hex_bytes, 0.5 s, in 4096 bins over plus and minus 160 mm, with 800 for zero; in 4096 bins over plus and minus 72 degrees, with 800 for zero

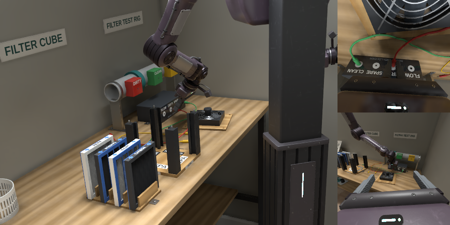R 475 380 1623, -98 7 16, 15 -17 97, 110. L -7 579 1717, -47 84 26, -48 1 -88, 11. Base. Camera 1425, -2 33 94, 100 8 0

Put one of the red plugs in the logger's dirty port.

8007FD7F880080080000070D7FF88B7F47DD803FFF800800800
